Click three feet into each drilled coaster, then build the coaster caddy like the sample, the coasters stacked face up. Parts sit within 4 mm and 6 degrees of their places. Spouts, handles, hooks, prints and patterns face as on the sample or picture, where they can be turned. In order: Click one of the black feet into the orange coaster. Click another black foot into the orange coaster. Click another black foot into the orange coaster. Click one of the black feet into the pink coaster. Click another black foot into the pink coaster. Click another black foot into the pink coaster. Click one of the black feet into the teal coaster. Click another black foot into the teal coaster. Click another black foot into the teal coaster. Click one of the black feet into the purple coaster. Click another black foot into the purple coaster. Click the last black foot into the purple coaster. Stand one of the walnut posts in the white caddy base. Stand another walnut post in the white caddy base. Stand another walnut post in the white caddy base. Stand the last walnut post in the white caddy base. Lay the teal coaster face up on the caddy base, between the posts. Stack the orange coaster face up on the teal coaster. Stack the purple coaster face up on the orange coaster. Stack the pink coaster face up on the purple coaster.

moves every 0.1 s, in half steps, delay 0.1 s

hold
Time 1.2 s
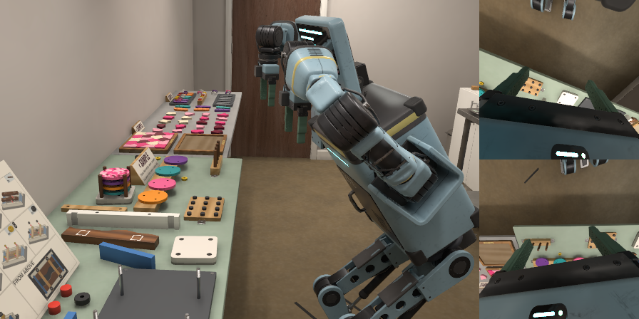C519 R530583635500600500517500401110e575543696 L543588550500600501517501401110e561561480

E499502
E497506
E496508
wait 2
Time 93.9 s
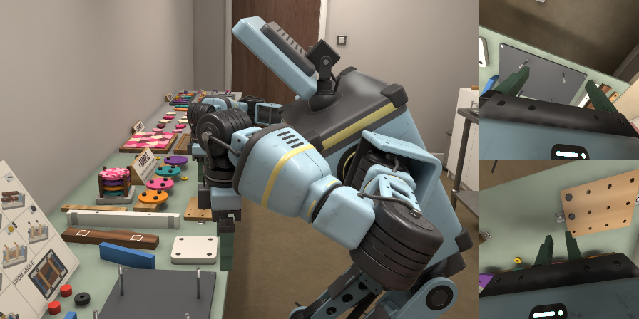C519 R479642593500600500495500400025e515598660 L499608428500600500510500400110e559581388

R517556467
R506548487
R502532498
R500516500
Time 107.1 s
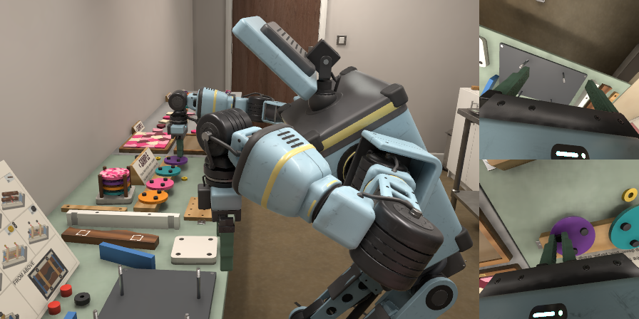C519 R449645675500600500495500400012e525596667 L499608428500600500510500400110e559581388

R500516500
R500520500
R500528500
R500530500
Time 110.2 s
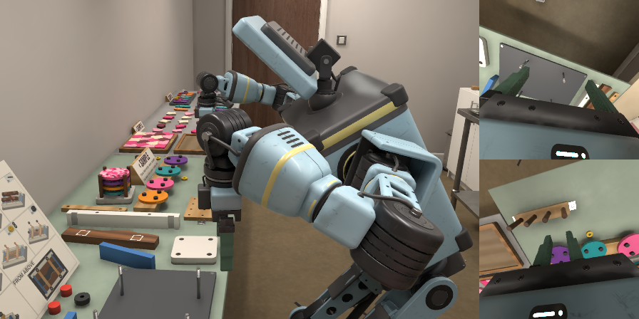C519 R480625658500600501495501400028e554587677 L500608428500600500510500400110e559581388

R522516487
R507512495
hold
hold
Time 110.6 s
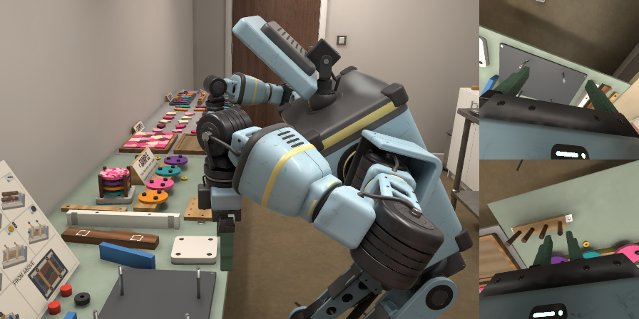C519 R484627655500600500495500400028e556587677 L499608428500600500510500400110e559581388

hold
hold
R500510500
R500524498
R500542498
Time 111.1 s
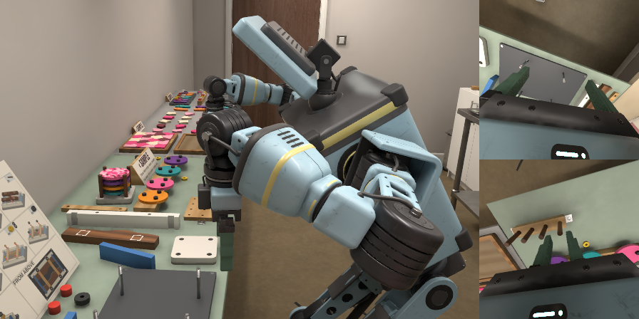C519 R484629655500600500495500400028e557587677 L499608428500600500510500400110e559581388

R500552500
R500544500
R500528500
R500512500
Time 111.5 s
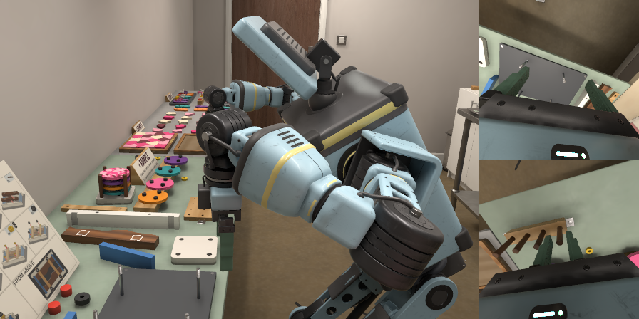C519 R484638655500600500495500400028e557587677 L499608428500600500510500400110e559581388

hold
hold
R500500500500500500472
hold
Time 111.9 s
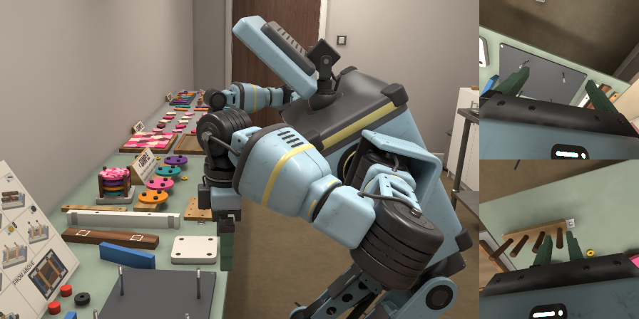C519 R484639655500600500495500400027e558587677 L499608428500600500510500400110e559581388

hold
hold
R500500500
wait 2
R500486500
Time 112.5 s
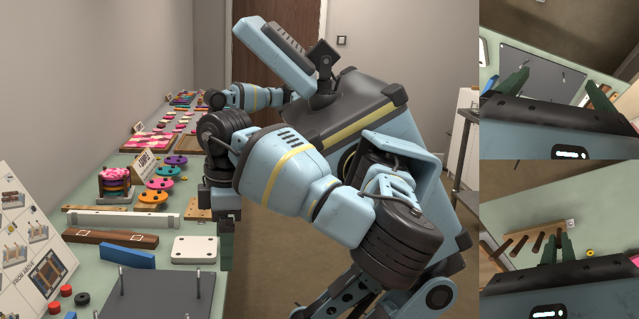C519 R484639655500600500495500400011e558587677 L499608428500600500510500400110e559581388

R500470498
R499448490
R496436474
R493448438
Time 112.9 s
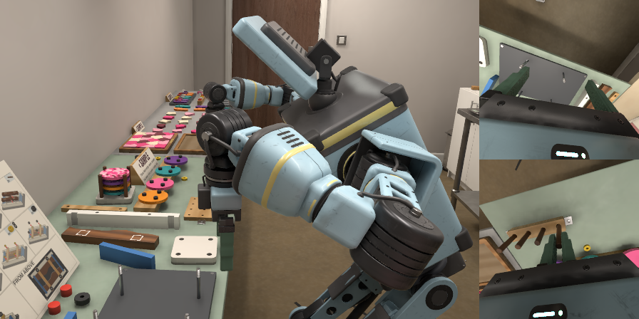C519 R484629652500600500495500400011e556587677 L499608428500600500510500400110e559581388

R490470406
R489488390
R489496388e429510484
R489500388498500500500e424508477
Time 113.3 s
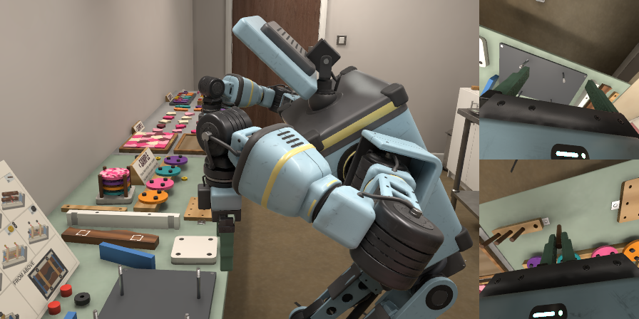C519 R482625631501600500495500400011e542589674 L499608428500600500510500400110e559581388

R489500388e421506472
R489502388e416508464
R489500388e410506453
R489500388e411506447
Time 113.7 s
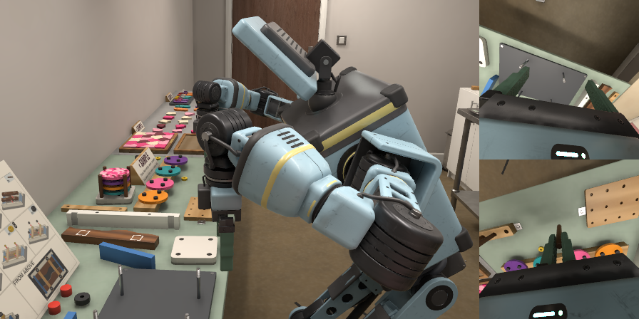C519 R480625607500600500495500400011e524591666 L499608428500600500510500400110e559581388

R489500388e412504438
R489500388e415502432
R489500388e420488425
R489498388e428476422
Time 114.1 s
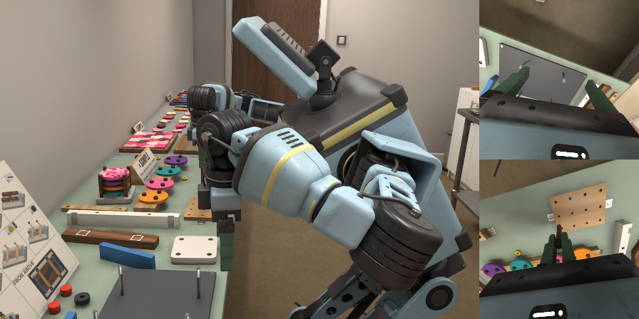C519 R477625583501600500495500400011e505590652 L499608428500600500510500400110e559581388

R489500390
R489500390
R489500388
R489500388e453476406
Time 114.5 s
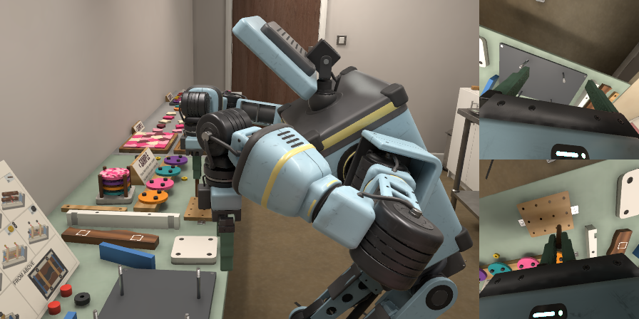C519 R475625559501600500495500400011e491588632 L499608428500600500510500400110e559581388

R489502390e463462404
R489500390 Le500500500
R489500390498500502500
R489502390
